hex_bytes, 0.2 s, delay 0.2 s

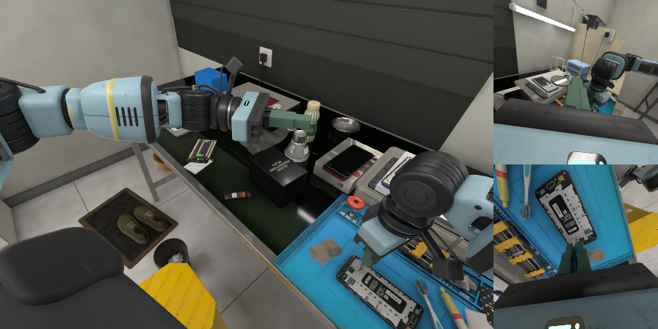R 240 433 218, -1 100 0, -90 -1 -44, 7. L 104 220 367, 97 0 -23, -23 0 -97, 0. Base. Camera 507, 0 66 75, 100 0 0

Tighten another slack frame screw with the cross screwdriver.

7F980E81A8037FAAC3F4F800800800800800800FEE800800800
